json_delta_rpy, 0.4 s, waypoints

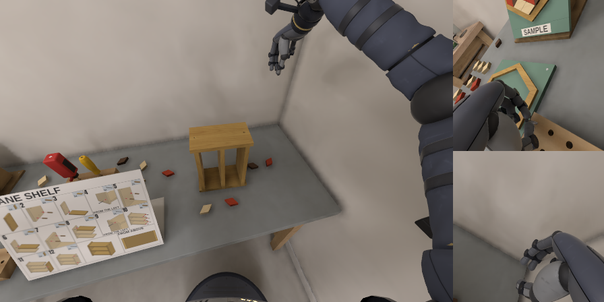R 700 -168 462, 0 0 -100, 98 18 0, 21, tips 16 29 124, 24 65 125, 6 65 125, -10 40 66, -22 39 59. L 219 885 54, 0 0 -100, -38 -92 0, 0, tips 17 -34 106, 19 -55 107, 6 -44 73, -10 -40 65, -22 -39 58. Base. Head 0 47. Camera 130 0 670, 68 0 -73, 0 -100 0

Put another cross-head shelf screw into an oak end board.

{"right": {"position": {"x": 0.1, "y": 0.2, "z": 0.0}, "grip": 0.21, "thumb": {"thumb_x": 0.5, "thumb_y": 0.5, "thumb_z": 0.1}, "index": {"index_x": 0.0, "index_y": 0.1, "index_z": 0.0}, "middle": {"middle_x": 0.0, "middle_y": 0.0, "middle_z": 0.5}, "ring": {"ring_x": -0.1, "ring_y": 0.0, "ring_z": 0.1}, "little": {"little_x": 0.4, "little_y": 0.7, "little_z": -0.8}}, "left": {"position": {"x": 8.8, "y": -4.2, "z": 56.9}, "rotation": {"roll": 0.0, "pitch": 0.0, "yaw": -1.4}, "thumb": {"thumb_x": 0.1, "thumb_y": -0.4, "thumb_z": -0.2}, "index": {"index_x": 0.0, "index_y": 0.7, "index_z": -0.1}, "middle": {"middle_x": -0.1, "middle_y": 0.1, "middle_z": 0.5}, "ring": {"ring_x": 0.0, "ring_y": -0.1, "ring_z": 0.6}, "little": {"little_x": 0.3, "little_y": 0.0, "little_z": 0.3}}}
